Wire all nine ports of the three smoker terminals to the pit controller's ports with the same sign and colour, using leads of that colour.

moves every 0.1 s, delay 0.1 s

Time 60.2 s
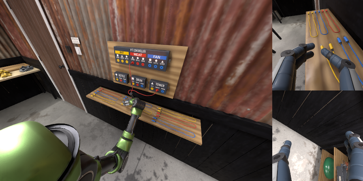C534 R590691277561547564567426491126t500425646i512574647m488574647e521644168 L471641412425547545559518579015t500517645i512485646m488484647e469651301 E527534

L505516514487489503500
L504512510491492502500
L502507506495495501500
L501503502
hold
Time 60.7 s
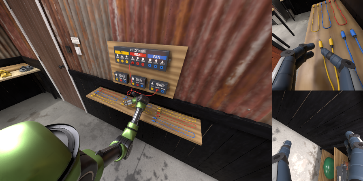C534 R590691276561547564567426491126t500425646i512574647m488574647e520644167 L472648417418550527547533582015t500517645i512485646m488484647e476643313 E527534

hold
hold
hold
hold
L499499500
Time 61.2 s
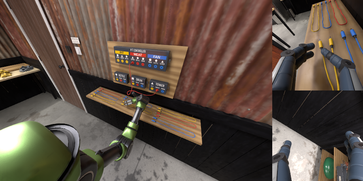C534 R590691276561547564567426491126t500425646i512574647m488574647e520644167 L472648417418550527547533582015t500517645i512485646m488484647e476643314 E527534

hold
hold
hold
hold
hold
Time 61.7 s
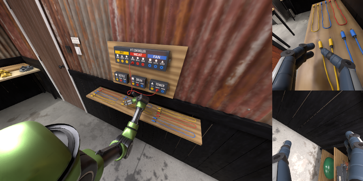C534 R590691276561547564567426491126t500425646i512574647m488574647e520644167 L472648417418550527547533582015t500517645i512485646m488484647e476643314 E527534

hold
hold
hold
L493503503t500498499i500501499m500502499
L486507507t500492497i500506498m500506498
L478512511499499499500t500497499i500502499m500502499
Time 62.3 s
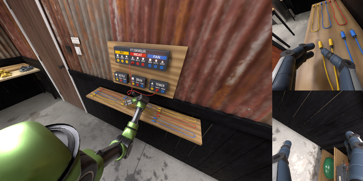C534 R590691276561547564567426491126t500425646i512574647m488574647e520644167 L472648417418550527547532582015t500517645i512485646m488484646e476643314 E527534

L476514513t500491497i500507498m500507498
L480515511t500504501i500497501m500498501
L486515508t500497499i500502499m500503499
L493511503t500505503i500496502m500497502
L496506499
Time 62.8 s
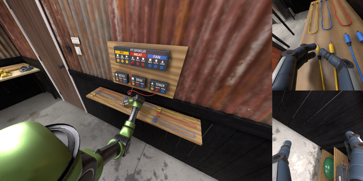C534 R590691276561547564566426491126t500425646i512574647m488574647e521644167 L464654422418551525546533582006t500512644i512488645m488488645e472642315 E527534

L497502492501498500500t500504502
L496501485501496501500
L495500476501494501500m500499500
L493500468501493502500
L493500463501492502500
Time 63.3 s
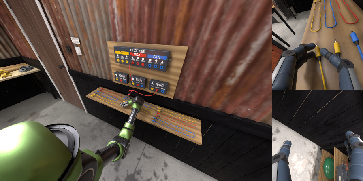C534 R590691276561547564566426491126t500425646i512574647m488574647e520644167 L462656419417550523543532584011t500515646i512486647m488487647e471644313 E527534

L495500464502492501500
L497500472505494500500
L498501483507496500500
L498501491509498500500
L499501495510499499500
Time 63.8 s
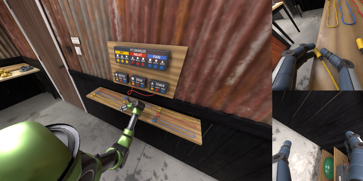C534 R590691277561547564566426491126t500425646i512574647m488574647e520644168 L460656406414548518535528590012t500515646i512486647m488486647e470650304 E527534

L499501496510500499500
L499501496510501499500
L499501497508501499500
L499501497507500499500
L499500498
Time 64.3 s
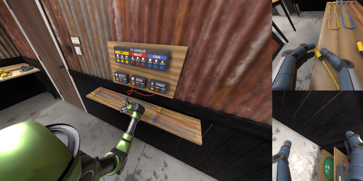C534 R590691277561547564567426491126t500425646i512574647m488574647e521644168 L459657405415547525535514593012t500515646i512486647m488486647e467653298 E527534

Lt500500499
L499500499501500500500
hold
hold
L501499499500497500500t500502500i500498500m500498500
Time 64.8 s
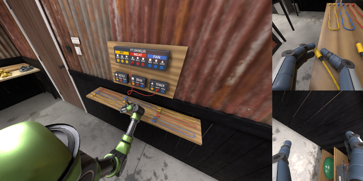C534 R590691277561547564567426491126t500425646i512574647m488574647e521644168 L459657404415546526535511593012t500515645i512486647m488486647e467653297 E527534

L501499499499494500500
L502499499499491500500t500502501m500499500
L502500499499491500500
L502500499499490500500
L502500499499490500500
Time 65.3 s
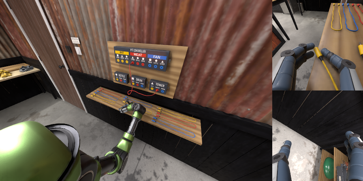C534 R590691277561547564567426491126t500425646i512574647m488574647e521644168 L460657404413546517525512596016t500517645i512484647m488485647e470651302 E527534

L502500499499490500500
L502500499499492500500
L501500499499494500500t500499500
hold
hold
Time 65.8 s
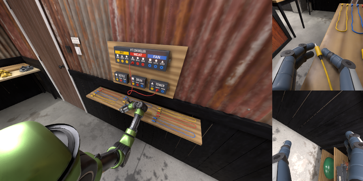C534 R590691277561547564567426491126t500425646i512574647m488574647e520644168 L461657404411546506513513598017t500518646i512484647m488485647e472648307 E527534

Lt500498500
hold
hold
Lt500499499
Lt500495499i500503500m500504500
